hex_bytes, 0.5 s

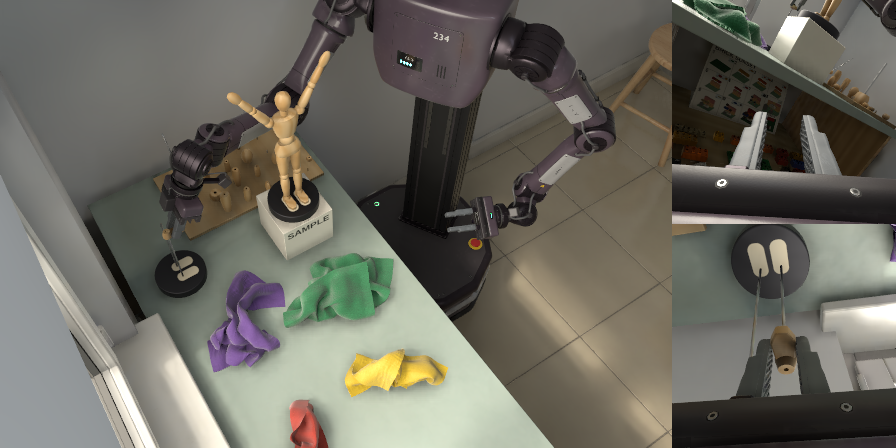R -384 1253 879, -35 92 -19, 49 0 -87, 21. L 289 1505 1070, -97 -12 -21, -14 -43 89, 30. Base. Camera 2207, -1 82 58, 100 2 0

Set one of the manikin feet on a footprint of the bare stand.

8A7801973800800800E248018037F9800800800BA5800800800
